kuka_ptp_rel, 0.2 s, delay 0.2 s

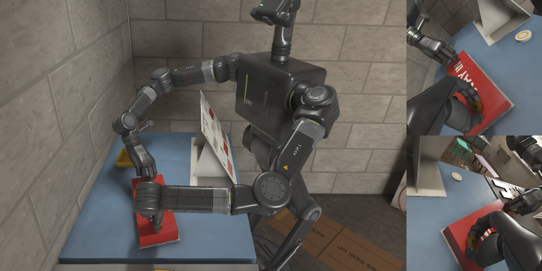R joints 73 37 -92 79 116 -62 -77, 457 -127 61, 0 0 -100, -28 96 0, 18, tips 16 30 124, 24 63 125, 5 63 125, -10 41 63, -21 39 56. L joints 59 24 -58 61 93 -85 -82, 506 118 62, 0 1 -100, 32 95 1, 19, tips 14 -29 124, 24 -63 124, 6 -63 124, -10 -40 64, -21 -40 58. Torso joints 386. Base. Camera 707 759 750, -42 -77 -49, -88 47 3

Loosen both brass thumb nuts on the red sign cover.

R: PTP_REL {A1 1.17, A2 -7.02, A3 -1.81, A4 -8.05, A5 -2.20, A6 -11.42, A7 -16.77}
R: GRIP(3.0)
R: SET_ring({ring_x 0.1, ring_y -0.1, ring_z -2.5})
R: SET_little({little_x -0.5, little_y -0.2, little_z -1.6})
L: PTP_REL {A1 -2.93, A2 4.12, A3 -0.95, A4 10.20, A5 -12.27, A6 9.17, A7 26.28}
L: GRIP(3.4)
L: SET_ring({ring_x 0.0, ring_y 0.0, ring_z -1.4})
L: SET_little({little_x -0.4, little_y 0.2, little_z -1.7})
